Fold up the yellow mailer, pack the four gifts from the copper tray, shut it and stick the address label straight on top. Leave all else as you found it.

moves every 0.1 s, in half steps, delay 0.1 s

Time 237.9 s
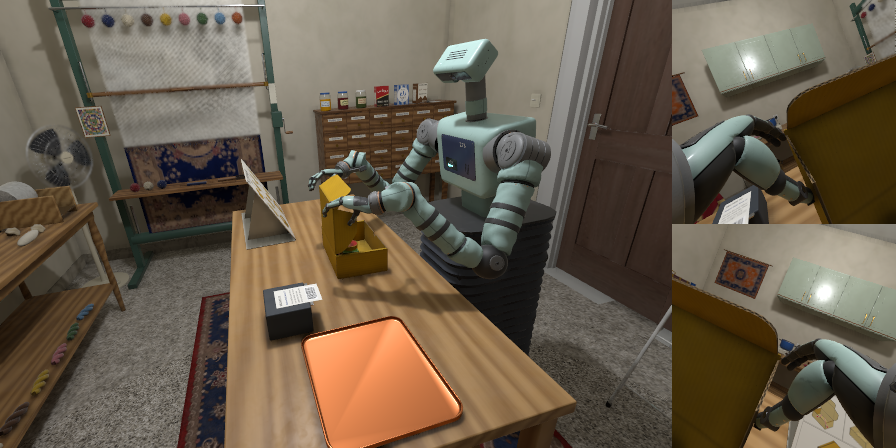C523 R485590537469574440417448478069t511498604i518579605m504579606e561620606 L498591477448574543585550516068t512502605i518421605m504421605e597617445

R502510495485476474500t502516501i500490501m500495500 L502510506526522483500t501497500i500504500m500505500
R504510494485476474500t503516501i500490500m500494500 L502510506526522483500t502497500i500505500m500505500
R503510492485476474500t503518499i500490499m500494499 L499510509524524484500t502497500i500503500
R503510490487476473500i500493499m500494500 L498510512524524484500t503497500i500503500m500502500
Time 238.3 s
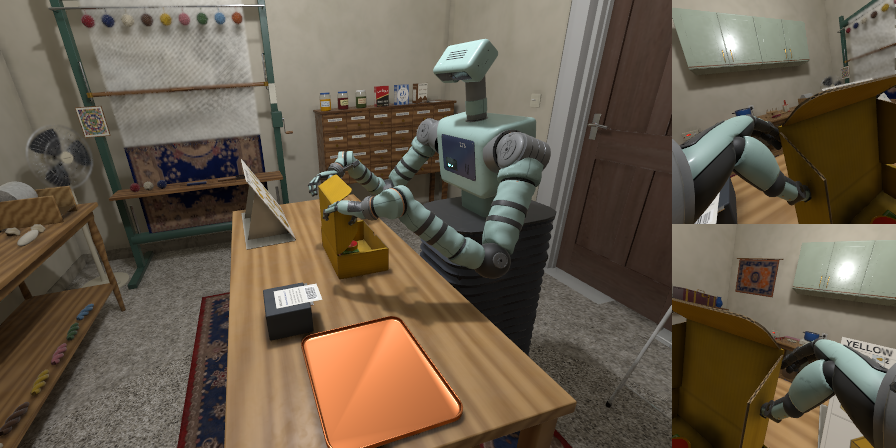C523 R486592535496570428413462468048t510511605i518569606m504574605e556616611 L499592479467569564593536508059t510498605i518427605m504427605e596613439

R504510488488476475500t502494499i500504499m500499500 L497508514524522484500t503496500
R504508483486478476500t502492500i500503500m500497501 L496508517524520484500t503496500i500504500m500504500
R505508474484486476500t503491500m500498500 L493508525525512488500t502495500
R506508467485496478500t503501500i500497500 L489508532522502491500t502500500i500505500m500505500
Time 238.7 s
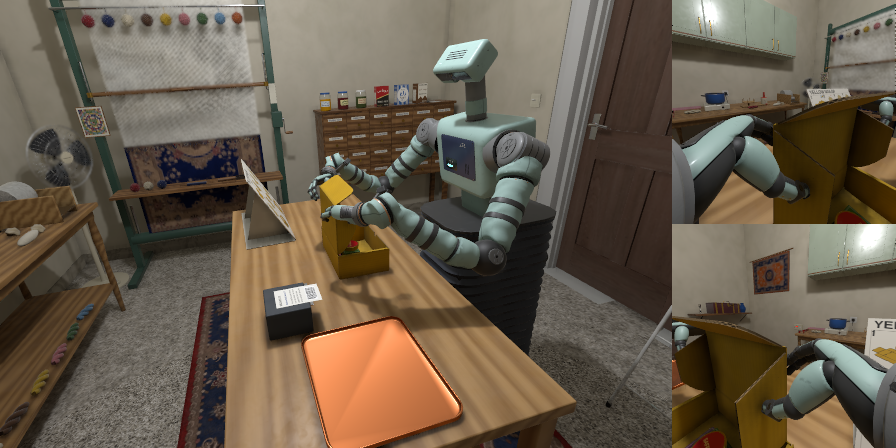C523 R487593532522560423414475456047t510510604i518570605m504570605e551612612 L498594483487559580597524498053t510495604i517430605m504429605e592609437

R505508470488506487500t502501500i500499500 L490506530515494494500i500505500m500505500
R505506476492512497500t502506500i500497500m500499500 L494504522506488500500t503497500i500501500m499500500
R506506483496516501500t502507500i500497500m500498500 L498504516501484504500t502491501i500502500m500500499
R505506485495518504500t502508500i500496500m500498500 L498506512502482506500
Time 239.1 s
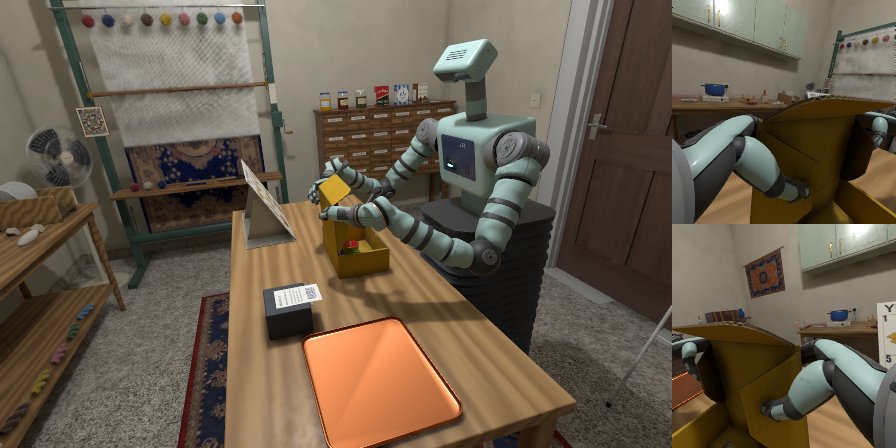C523 R487594526523552418410479462044t511511604i518567605m504568605e552614607 L496594488485552584598521505049t511495604i517434605m503433605e590611441

R504504488494518507500t501507500i500496500m500497500 L497506510503484507500t501491500i500504500m500502500
R503504492496514506500t501506500i500496500m500497500 L499504509501486508500t501493499m500503500
R502504495497508503500t501505500i500496500m500496500 L500504506t501494499i500504499m500504500
R502502499499504503500t501505499i500496499m500496499 Lt501494499i500504499m500504500
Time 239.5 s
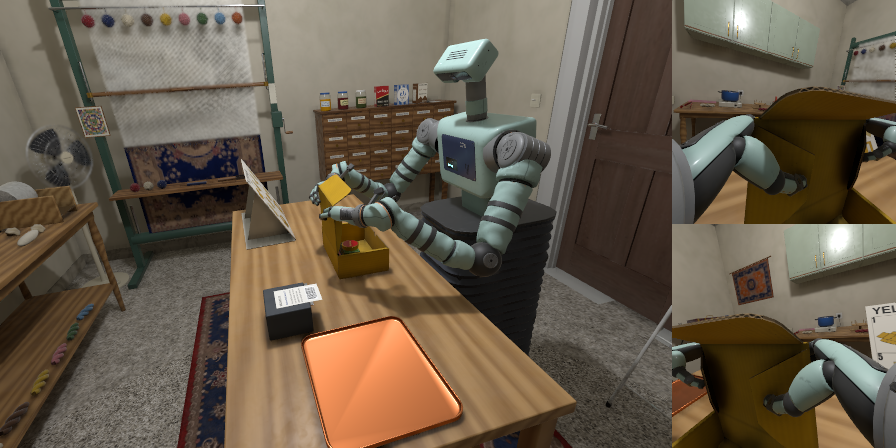C523 R488595524512550414407475472033t512518604i518562605m504565605e557618604 L495595490473550583595526516039t512487604i517437605m503435605e593616445

R502502499t501505499i500497499m500496499 Lt501494499i500504499m500503500
Rt501505499i500497500 Lt501494499m500503500
Rt501505499 Lt500494499i500502500
Rt501506499i500498500m500498500 Lt500494500m500502500
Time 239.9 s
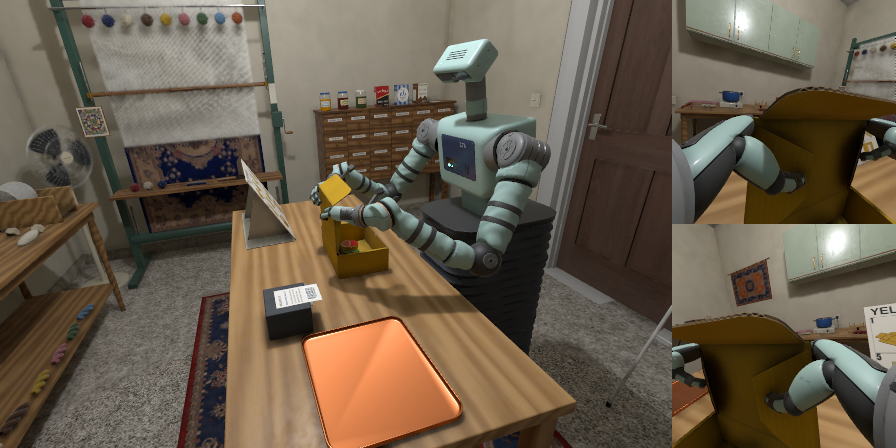C523 R487595524511550414407474474027t512520604i518559605m504561604e558619603 L495595490473550583595526516032t513484604i517441604m503439605e594616446

Rt501507499i500497499m500497500 Lt500494500i500502500m500502500
Rt501508499i500496499
Lt500494499i500503500m500502500
Ri500496500m500498500 Lt500493499i500504500m500503500
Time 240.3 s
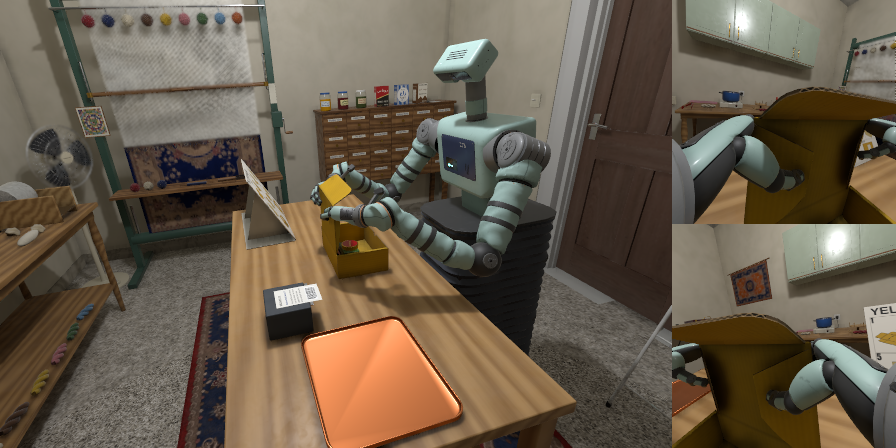C523 R487595524511550414407474474021t512524604i518557604m504558604e558619603 L495595490473550582595526516027t513482604i517443604m504441604e594616446

Lt500492499i500505500m500503500
Ri500496499m500498500 Lt500492499i500505499m500503500
Ri500496499 Lt500491498i500507498m500504499
Rt500503499 Lt500491498i500508498m500504499
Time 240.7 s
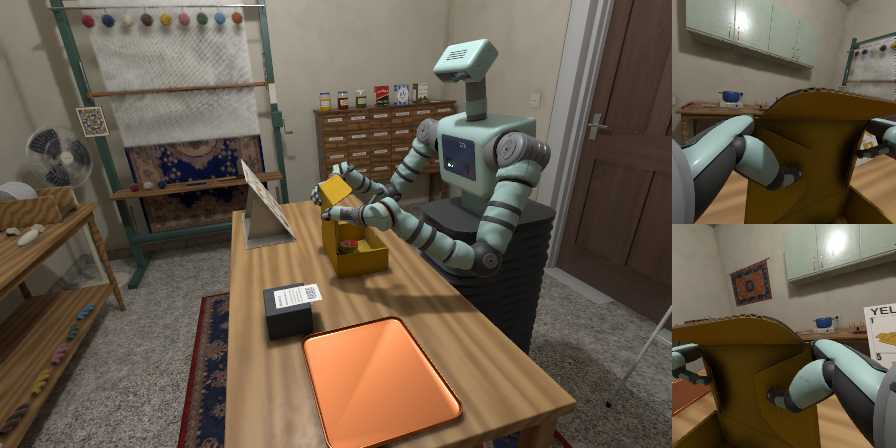C523 R487595524510550414407474474018t513525604i518556605m504556604e558619603 L495595490473550582595526516020t513477604i517445605m504444604e594616446

Rt500502500i500498500 Lt500493498
Lt500497499i500505499
Lt500500501i500503500m500500501
Rt500502500m500500501 Lt499502501i500502500
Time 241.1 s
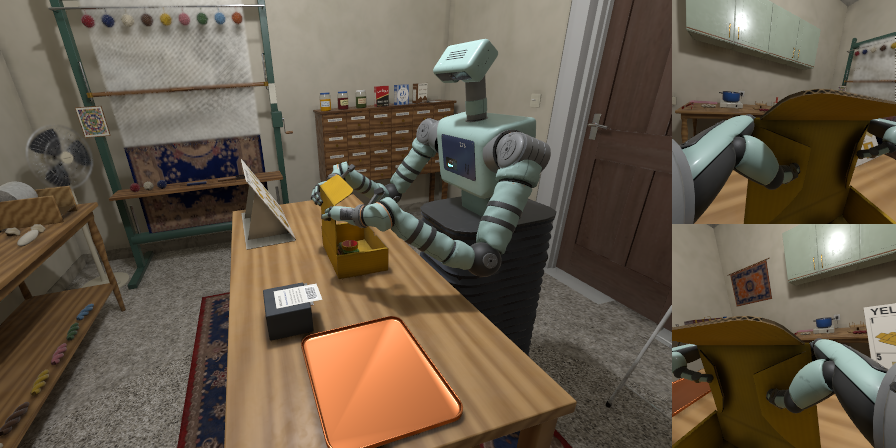C523 R488595524510550414407474474018t512525604i518555605m504556604e558619603 L495595490473550582595526516013t512473603i518447604m504448604e594616446

R510504503499500503500e504502494 L510504503500500504500t500501500i500501500
R528510506498498512500e525514498 L529510508496498512500t500499499i500501499m500500499
R544518508496498521500t500503499m500499500 L548518511495498519500t500497499m500501499
R552528511493498526500 L555528512493500526500e562536525
